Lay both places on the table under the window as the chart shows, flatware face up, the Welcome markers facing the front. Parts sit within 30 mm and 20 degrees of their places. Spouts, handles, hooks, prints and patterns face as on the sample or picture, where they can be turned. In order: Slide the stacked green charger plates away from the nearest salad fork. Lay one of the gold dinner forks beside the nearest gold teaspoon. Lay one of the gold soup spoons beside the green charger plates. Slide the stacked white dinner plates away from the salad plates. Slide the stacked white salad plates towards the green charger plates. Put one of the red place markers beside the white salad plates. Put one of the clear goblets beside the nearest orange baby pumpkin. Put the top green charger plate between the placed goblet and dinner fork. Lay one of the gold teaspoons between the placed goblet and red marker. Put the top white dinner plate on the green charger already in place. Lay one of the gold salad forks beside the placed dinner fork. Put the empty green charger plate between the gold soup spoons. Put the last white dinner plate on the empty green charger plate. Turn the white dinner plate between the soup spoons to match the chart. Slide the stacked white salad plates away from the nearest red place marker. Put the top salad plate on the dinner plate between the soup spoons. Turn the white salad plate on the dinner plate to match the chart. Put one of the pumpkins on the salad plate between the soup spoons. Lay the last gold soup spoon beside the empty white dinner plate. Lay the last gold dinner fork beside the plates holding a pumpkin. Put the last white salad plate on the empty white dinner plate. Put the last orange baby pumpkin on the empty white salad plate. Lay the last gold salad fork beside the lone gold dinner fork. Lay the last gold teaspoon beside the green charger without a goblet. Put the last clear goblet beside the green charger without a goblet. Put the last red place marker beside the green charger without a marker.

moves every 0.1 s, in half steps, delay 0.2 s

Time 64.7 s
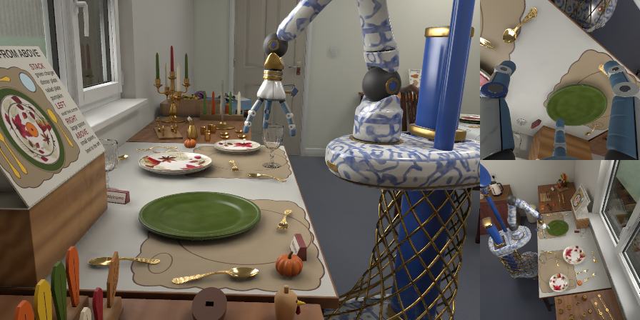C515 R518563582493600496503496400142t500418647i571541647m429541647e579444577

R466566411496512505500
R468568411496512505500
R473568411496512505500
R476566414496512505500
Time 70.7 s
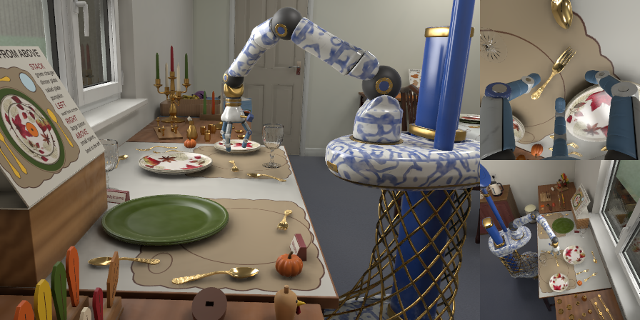C515 R491589660500600500402500480056t500463647i541523647m480512647e532484603

R505504528500508500500t500512500i490494500
Rt500505500i489494500
Rt500504500i489494500
Ri492495500m501499500
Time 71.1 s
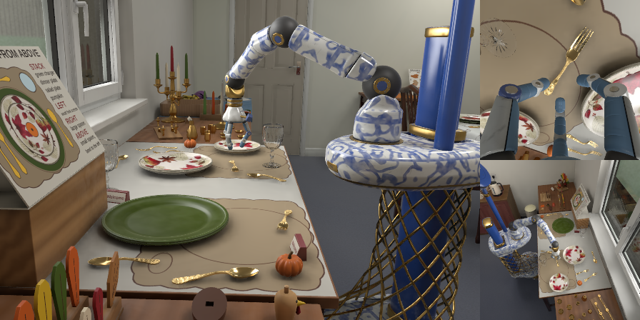C515 R492590666500600499401500485040t500475647i530517647m480512647e532488608

Rt500512496i488493495m514492494
Rt500501500i498499500m499500500
R502500487i499500501m497502501
R506500475503498500500i501501502e497488473
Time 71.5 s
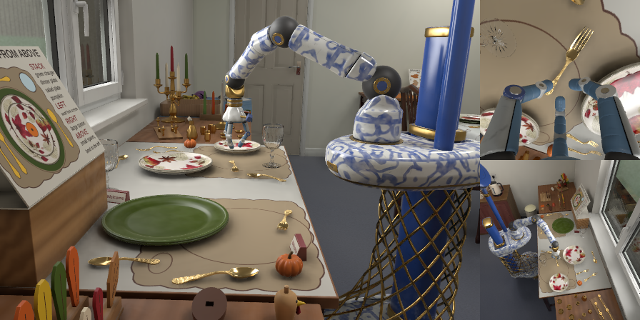C515 R492590666500600500401500485021t500482645i519511644m487508644e532488608

R506498477
hold
Rm499500500
hold
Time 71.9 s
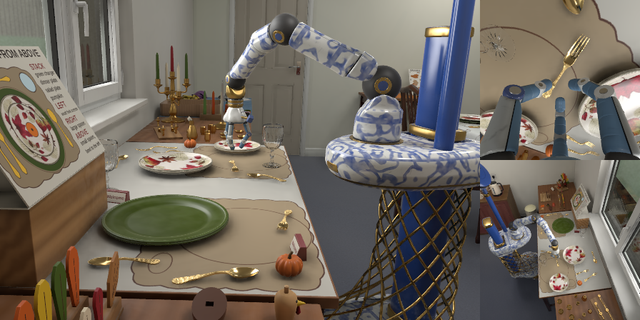C515 R493590662500600501401500484031t500477647i520512646m480512647e532486604

R500504500
R499518502
R499534504
R498554506497500500500
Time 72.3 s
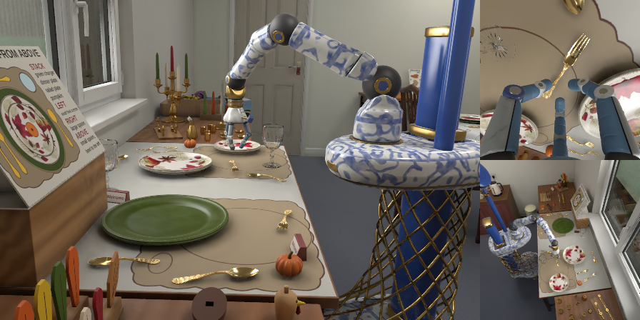C515 R493592662500600501401500484031t500477647i520512646m480512647e531487605

R498564506
R499562504
R500552503
R502538501
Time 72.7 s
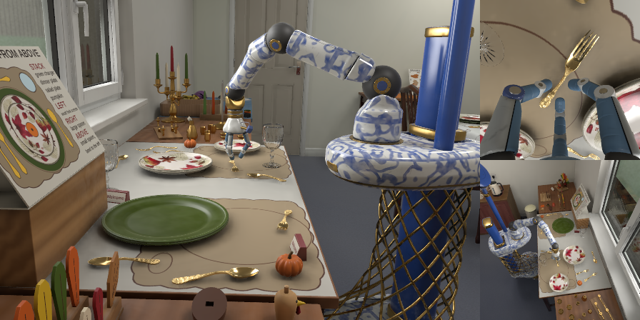C515 R492604663500600499401500484031t500477647i520512646m480512647e529494609

R500526500
R500514500
hold
hold
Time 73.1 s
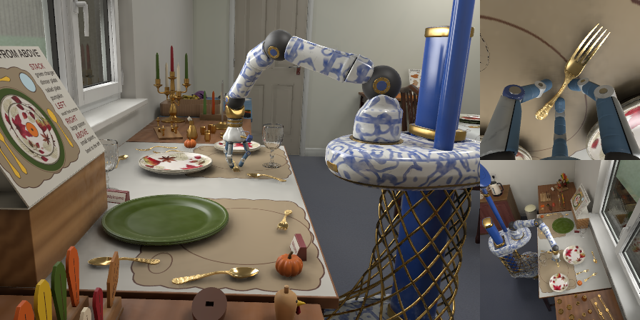C515 R492609663500600500401500484031t500477647i520512646m480512646e528498610

R501496498t500505500i496498500m504498500
R503490500
Rt500505500i496497500m504498500
Rt500505500i496497500m504498500
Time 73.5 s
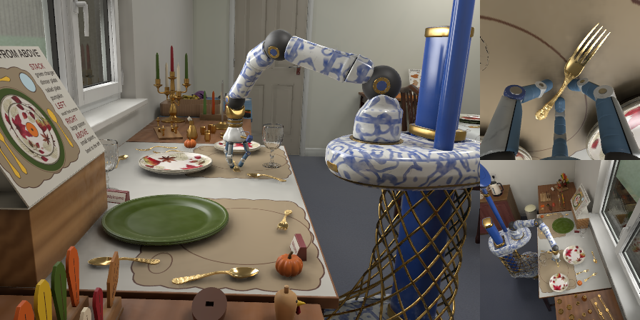C515 R492609663500600500401500484025t500480647i518511647m482510646e529497610

R502500501t500505500i496497500m504498500
Rt500505500i496498500m504497500
Rt500505500i496498500m504497500
Rt500503500i496498500m504497500
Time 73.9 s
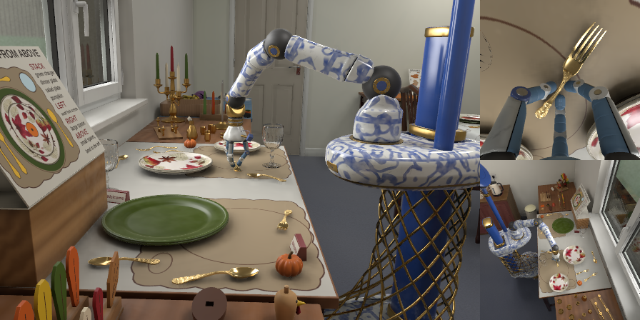C515 R493608664500600500401500484014t500486647i513508647m486508647e529497610

Rt500500499i495497500m505497500
Rt500499499m505496499
Ri495496499m505496499
Ri495496499m505496499
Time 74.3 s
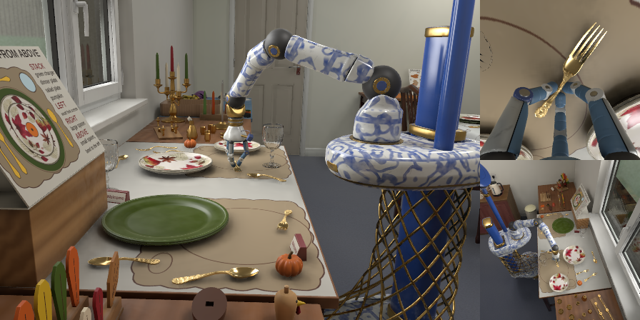C515 R493608664500600500401500484008t500486647i509506647m491506647e529497610

Ri499498499m501499499
Rt500506498i496497497m504497497
Rt500509496i492495494m508495494
R500496500t500509496i491495494m509494494
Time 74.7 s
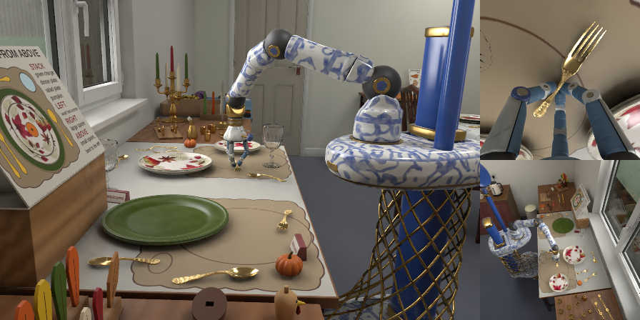C515 R493608664500600500401500484004t500486647i507504646m493504646e529497610

R500484500t500509496
R500470500i491494495e502484487
R500446500t500508496
R500428500
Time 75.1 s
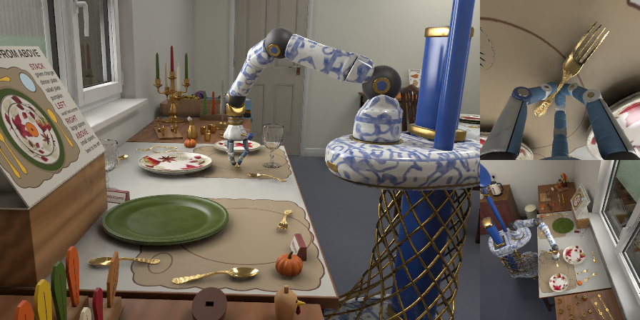C515 R493605664500600500401500484003t500487647i506504646m494504646e529495609

R500428500
R500444500
R500470500
hold
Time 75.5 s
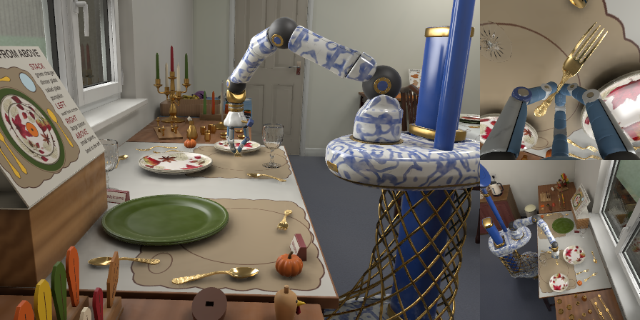C515 R493592663500600500401499484003t500486647i506504646m494504646e532487606

hold
hold
R504484498500508500500
R507466493500518500500
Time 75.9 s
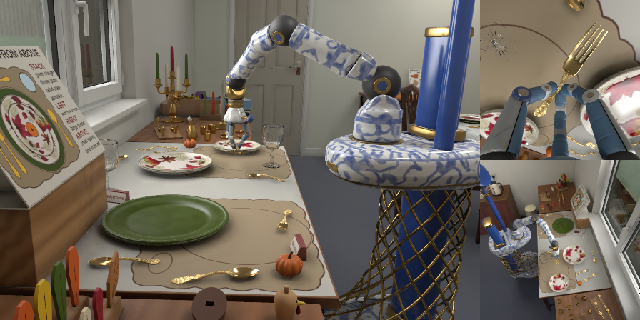C515 R493591664500600500401500484003t500486647i506504646m494504646e532487606

R510448490500528500500
R514438488500534500500
R517434487500538500500
R515436486501538498500e512468467
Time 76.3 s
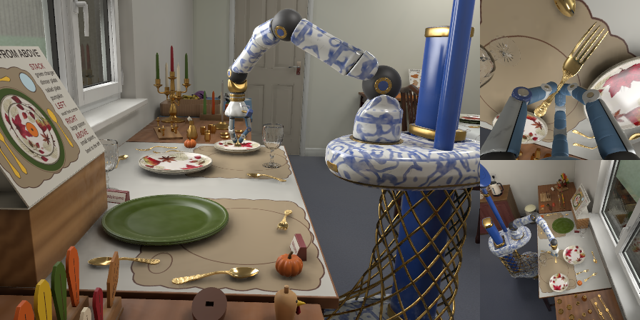C515 R495580661499600500400499506003t500486647i506504646m494504646e534480602

R515440486500538497500e511474468
R515446486498540499500e513476472
R517450487500540500500
R515454486500540500500
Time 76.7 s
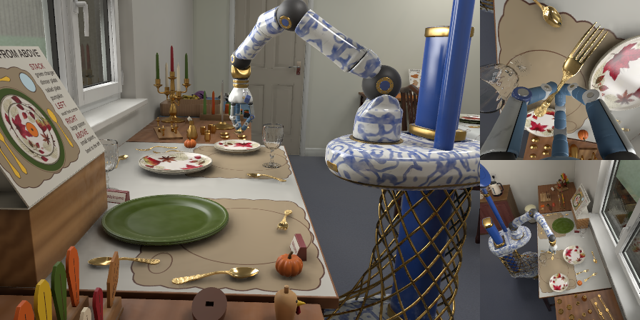C515 R498569659500600500405500530003t500486647i506504646m494504646e537474596

R515460486500540500500
R517466487498540499500
R517472487498538499500
R515476486501538498500
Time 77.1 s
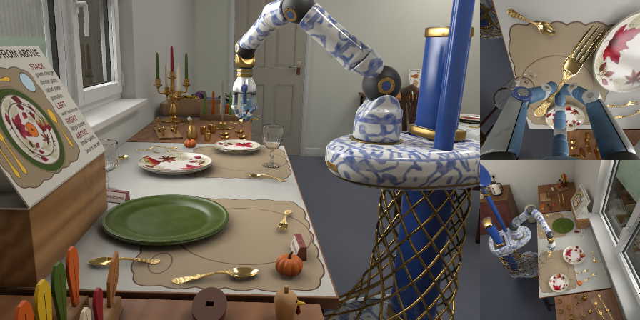C515 R502560656499600499417500556003t500486647i506504646m494504646e540469591

R515484486501538498500
R515490486500540500500
R517498487498540499500
R518504486498538499500e496502478
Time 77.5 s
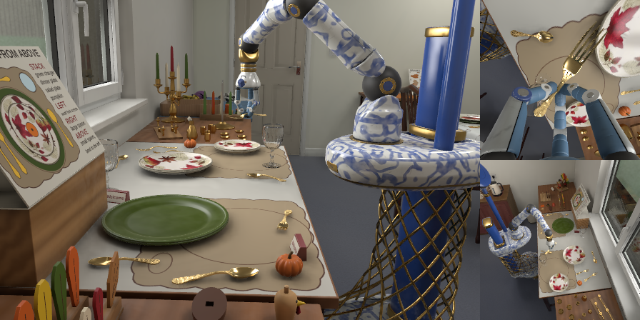C515 R505557653499600500436500577003t500486647i506504646m494504646e542467587

R516516484500538500500
R515524486500540500500
R517536487501540498500
R517550487501538498500
